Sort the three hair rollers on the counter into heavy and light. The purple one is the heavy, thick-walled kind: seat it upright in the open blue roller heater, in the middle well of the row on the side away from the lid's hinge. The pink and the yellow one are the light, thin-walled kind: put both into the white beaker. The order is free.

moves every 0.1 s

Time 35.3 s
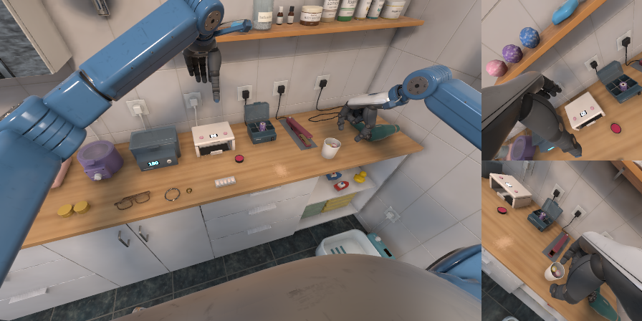C545 R611618407501600500456500590037t521526676i521607678m508561605r486557594l470555584e669582283 L475579422500600500528500404137t522515675i530351677m506351678r482350673l460353646e401559325

hold
hold
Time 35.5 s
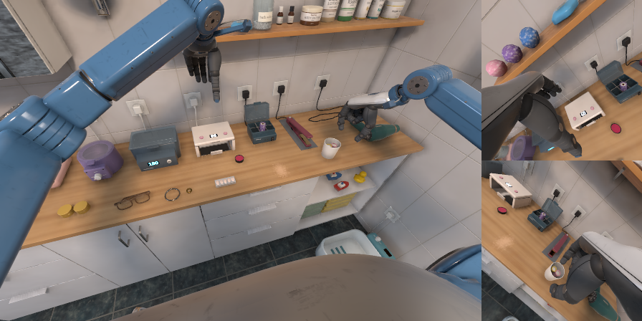C545 R611618407501600500456500590037t521526676i521607678m508561605r486557594l470555584e669582282 L475579422500600500528500404137t522515675i530351677m506351678r482350673l460353646e401559325

R499498498
hold
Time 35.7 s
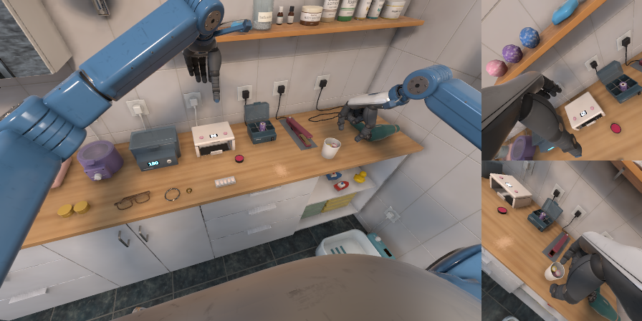C545 R611618407501600500456500590037t521526676i521607678m508561605r486557594l470555584e669582283 L475579422500600500528500404137t522515675i530351677m506351678r482350673l460353646e401559326

hold
hold
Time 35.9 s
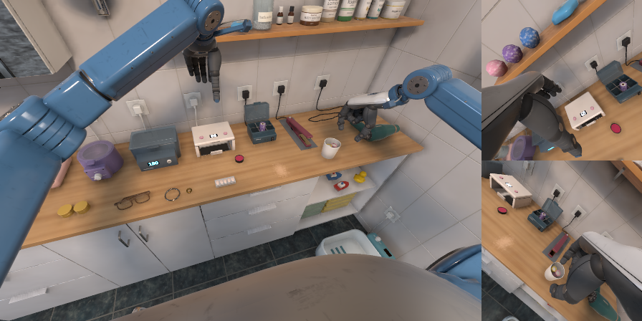C545 R611618407501600500456500590037t521526676i521607678m508561605r486557594l470555584e669582283 L475579422500600500528500404137t522515675i530351677m506351678r482350673l460353646e401559325

hold
hold
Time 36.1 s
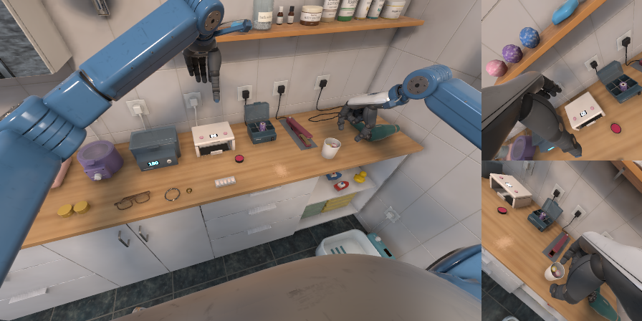C545 R611618407501600500456500590037t521526676i521607678m508561605r486557594l470555584e669582283 L475579422500600500528500404137t522515675i530351677m506351678r482350673l460353646e401559325

hold
hold
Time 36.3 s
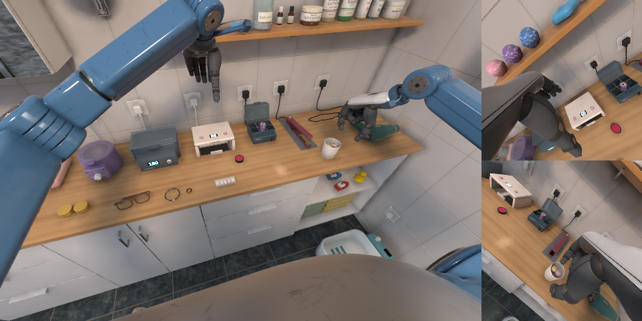C545 R611618407501600500456500590037t521526676i521607678m508561605r486557594l470555584e669582283 L475579422500600500528500404137t522515675i530351677m506351678r482350673l460353646e401559325

hold
hold
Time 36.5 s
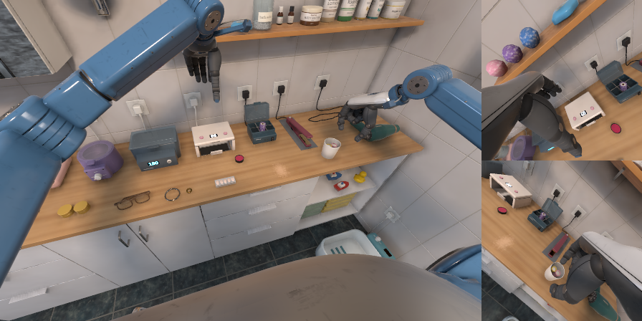C545 R611618407501600500456500590037t521526676i521607678m508561605r486557594l470555584e669582283 L475579422500600500528500404137t522515675i530351677m506351678r482350673l460353646e401559325

done
